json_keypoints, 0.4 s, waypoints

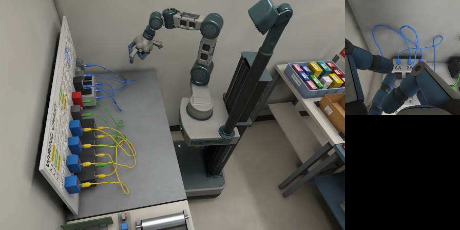R 420 -266 1070, 42 3 -90, 57 77 30, 43, tips 0 -31 128, -24 0 98, 0 31 158, -30 0 158. Base. Camera 415 835 1916, -15 -62 -77, -99 12 10
{"arm": {"points": [369.4, -269.6, 1179.0, 402.3, -289.8, 1061.1, 438.3, -241.5, 1079.7], "thumb": [0.0, -31.2, 127.9], "index": [-23.5, 0.0, 98.2], "middle": [0.0, 30.9, 157.6], "ring": [-30.5, 0.0, 157.6]}, "base": [0.0, 0.0, 0.000]}

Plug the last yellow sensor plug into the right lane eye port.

{"done": true}
